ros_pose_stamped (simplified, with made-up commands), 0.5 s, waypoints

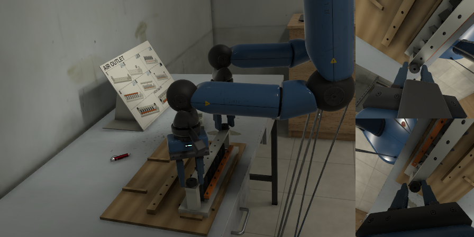R 354 -70 111, 0 -1 -100, 72 70 0, 36. L 355 267 113, 0 0 -100, -89 -46 0, 36. Base. Camera 40 1060 645, 36 -85 -39, -93 -34 -10
right_pose: {position: {x: 0.3541, y: -0.0701, z: 0.1106}, orientation: {x: 0.389, y: 0.921, z: -0.003, w: 0.002}}
right_gripper: {position: 0.0359}
left_pose: {position: {x: 0.3553, y: 0.2673, z: 0.1126}, orientation: {x: -0.854, y: 0.520, z: -0.001, w: 0.001}}
left_gripper: {position: 0.0359}
base: {forward: 0.0000, left: 0.0000, turn_left: 0.000}

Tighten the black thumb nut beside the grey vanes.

right_pose: {position: {x: 0.3543, y: -0.0700, z: 0.1109}, orientation: {x: -0.164, y: 0.986, z: -0.002, w: -0.001}}
left_pose: {position: {x: 0.3554, y: 0.2673, z: 0.1125}, orientation: {x: -1.000, y: -0.017, z: 0.000, w: 0.001}}
base: {forward: -0.0001, left: 0.0000, turn_left: 0.000}
